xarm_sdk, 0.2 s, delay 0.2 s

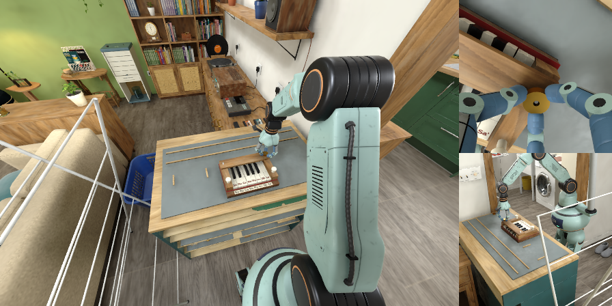R 506 -119 90, 0 0 -100, 0 -100 0, 22, tips 0 -18 146, 17 10 146, -17 10 146. Base. Head -14 49. Camera 44 190 687, 64 -16 -75, -25 -97 0
arm.set_servo_cartesian([506.1, -119.2, 89.9, 179.8, 0.1, 0.1])
arm.set_gripper_position(132)
arm.move_thumb(0.0, -18.2, 145.8)
arm.move_index(16.8, 10.0, 146.2)
arm.move_middle(-16.6, 9.9, 146.1)
base.move(0.0, 0.0, 0.0)
head.move(-14.3, 48.8)

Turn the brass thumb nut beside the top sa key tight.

arm.set_servo_cartesian([507.2, -119.7, 89.8, 179.9, -0.4, -47.7])
arm.set_gripper_position(44)
arm.move_thumb(0.0, -8.3, 141.1)
arm.move_index(1.6, 1.7, 138.2)
arm.move_middle(-2.0, 1.2, 138.4)
base.move(0.1, 0.0, 0.0)
